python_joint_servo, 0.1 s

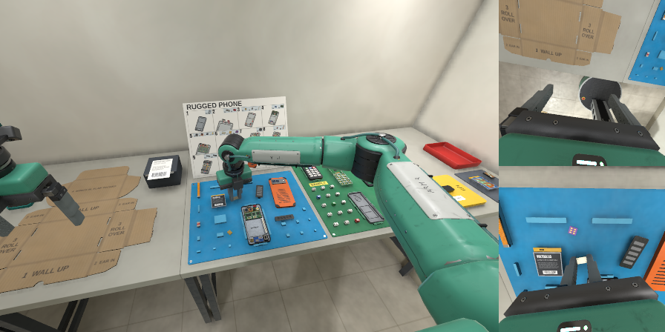R joints 86 22 -96 85 -94 82 53, 632 -61 15, 0 0 -100, 19 -98 0, 19. L joints 104 69 -82 125 -73 104 -122, 432 324 236, 0 0 -100, 0 -100 0, 110. Torso joints 601. Base. Camera 140 -15 550, 77 -15 -63, -19 -98 0
right.servo_j([1.495, 0.388, -1.673, 1.492, -1.635, 1.429, 0.922])
right.gripper.move(0.019)
left.servo_j([1.818, 1.209, -1.429, 2.187, -1.279, 1.819, -2.121])
left.gripper.move(0.110)
torso.move(0.601)
base.move(0.000, 0.000, 0.000)

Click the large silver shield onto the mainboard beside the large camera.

right.servo_j([1.507, 0.415, -1.668, 1.549, -1.630, 1.441, 0.976])
right.gripper.move(0.016)
left.servo_j([1.818, 1.209, -1.429, 2.188, -1.278, 1.819, -2.119])
